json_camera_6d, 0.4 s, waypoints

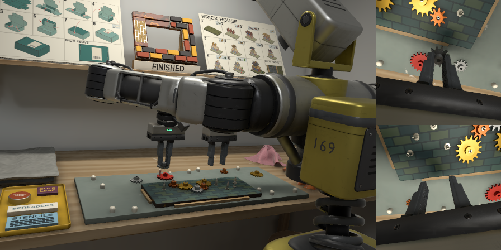R 97 122 1084, -9 98 18, -86 2 -51, 38. L -77 115 1031, -9 98 18, -90 0 -44, 15. Base. Camera 404, 9 -98 -18
{"right": {"position": [0.097, 0.122, 1.084], "rotation": [0.501, 0.201, -0.842, -0.861, 0.018, -0.508], "gripper": 0.038}, "left": {"position": [-0.077, 0.115, 1.031], "rotation": [0.435, 0.206, -0.877, -0.896, -0.002, -0.445], "gripper": 0.015}, "base": [0.000, 0.000, 0.000]}

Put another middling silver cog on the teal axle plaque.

{"right": {"position": [0.213, 0.119, 1.169], "rotation": [0.491, 0.201, -0.848, -0.867, 0.019, -0.498], "gripper": 0.038}, "left": {"position": [0.063, 0.128, 1.030], "rotation": [0.376, 0.198, -0.905, -0.922, -0.012, -0.386], "gripper": 0.000}, "base": [0.000, 0.000, 0.000]}
